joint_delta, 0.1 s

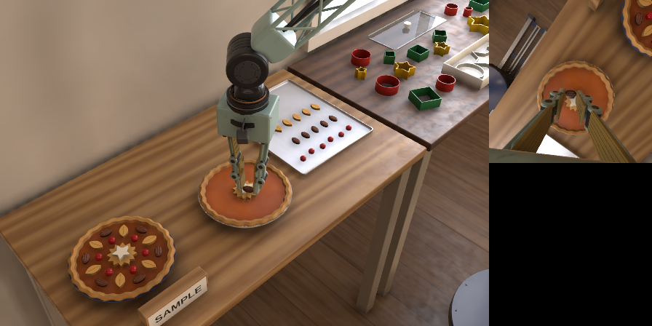R joints 44 50 85 -1 45 -73, 669 -615 102, -2 0 -100, 51 -86 -1, 29. Torso joints 155. Camera 1292 67 998, -49 -55 -67, -74 67 -1

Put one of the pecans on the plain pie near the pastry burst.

R482515481510499447499
